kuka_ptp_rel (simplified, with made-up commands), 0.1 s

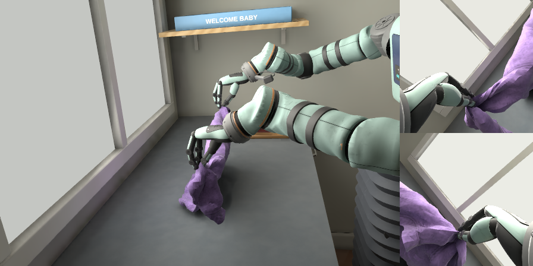R joints 62 44 -48 113 50 -91 88, 574 -87 1014, 37 7 -93, 91 16 37, 0, tips 13 33 105, 19 43 106, 5 43 105. L joints 43 70 -37 113 50 -58 67, 573 267 978, 36 -6 -93, -92 16 -37, 0, tips 12 -33 106, 19 -43 106, 4 -43 107. Torso joints 249. Base. Camera 406 958 1290, 21 -92 -32, -98 -20 -9

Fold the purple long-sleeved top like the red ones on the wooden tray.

R: PTP_REL {A1 -1.37, A2 0.17, A3 -0.37, A4 2.44, A5 0.86, A6 -2.41, A7 1.81}
L: PTP_REL {A1 -1.89, A2 1.28, A3 -0.20, A4 2.54, A5 -0.69, A6 -0.65, A7 1.86}
